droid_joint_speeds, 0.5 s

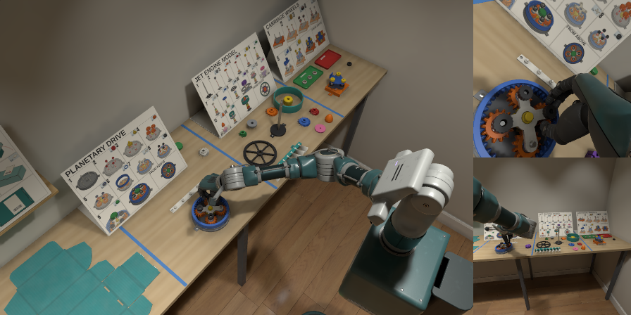R joints 51 28 -65 76 28 -61 52, 659 -101 58, -1 -1 -100, 100 -2 -1, 29, tips 15 25 124, 24 69 125, 7 69 125, -10 40 63, -22 40 57. Torso joints 828. Base. Camera 131 522 1351, 34 -51 -79, -84 -55 0

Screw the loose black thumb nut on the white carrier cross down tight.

[0.26, 0.10, -0.26, -0.39, 1.59, 0.50, -2.25, 0.82, 0.002, 0.010, 0.001, 0.000, -0.009, 0.000, 0.000, -0.006, 0.000, 0.000, 0.000, 0.005, 0.001, -0.002, 0.007, 0.001, 0.000, 0.000, 0.000]
